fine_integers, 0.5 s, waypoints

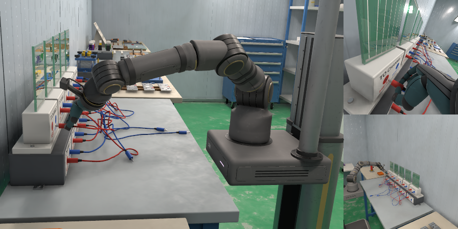R 616 152 127, 49 1 -87, 3 -100 1, 1, tips 15 29 90, 15 48 92, 6 38 53. Base. Camera 500 1141 439, -15 -95 -26, -99 15 5
61614,15198,12743,-30335,-536,-8024,129,1540,2876,9012,1533,4780,9178,576,3750,5262,0,0,0

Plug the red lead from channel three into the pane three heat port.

62505,15369,12676,-30381,-511,-7607,0,1740,4375,8313,1930,3183,7989,574,3755,5295,-3,0,1
